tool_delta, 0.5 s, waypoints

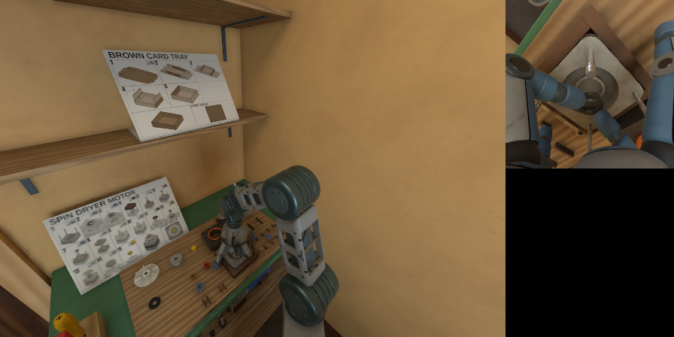R -68 675 483, 0 100 0, -68 0 73, 20, tips 0 -20 128, 103 0 154, 0 20 128, -97 0 156. Base. Camera 732, 0 50 87, 100 0 0

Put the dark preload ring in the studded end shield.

R501499528500500499485t500505496i500500500m500491493r500500500 B500500500
